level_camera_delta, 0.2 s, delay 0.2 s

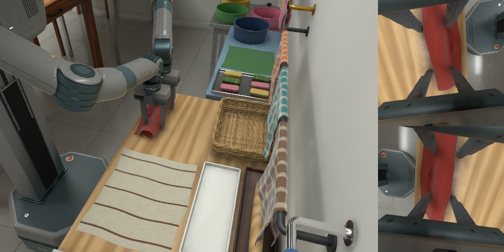R -116 775 883, 0 100 0, 97 0 -25, 63. L -84 777 1010, 0 100 0, -97 0 25, 62. Base. Camera 1616, 2 67 75, 100 -3 0

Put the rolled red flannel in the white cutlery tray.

R496505500501500500483 L494503501500500500480 B500500500
